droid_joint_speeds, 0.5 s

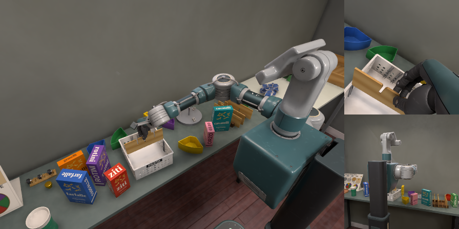R joints 88 -4 -97 83 50 -79 98, 546 226 182, 2 11 -99, 100 -4 2, 1, tips 15 38 124, 23 55 125, 6 54 125, -10 40 62, -22 40 56. Torso joints 713. Base. Camera -117 509 921, 63 -43 -65, -57 -82 -1

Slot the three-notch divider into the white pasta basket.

[-0.18, 0.02, 0.10, -0.01, -0.19, -0.04, -0.05, 1.00, 0.000, 0.000, 0.000, 0.000, 0.000, 0.000, 0.000, 0.000, 0.000, 0.000, 0.000, 0.000, 0.000, 0.000, 0.000, -0.001, 0.000, 0.000, 0.000]
